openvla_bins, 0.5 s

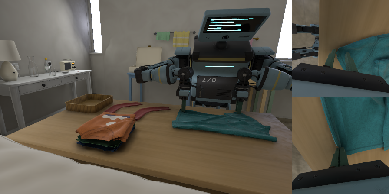R 218 70 955, 0 96 28, -32 26 -91, 3. L 526 77 940, 0 96 27, -33 26 -91, 30. Base. Camera 354, 0 -96 -27

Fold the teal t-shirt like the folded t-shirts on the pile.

128 128 128 128 128 128 10 128 125 127 128 128 128 71 128 128 128
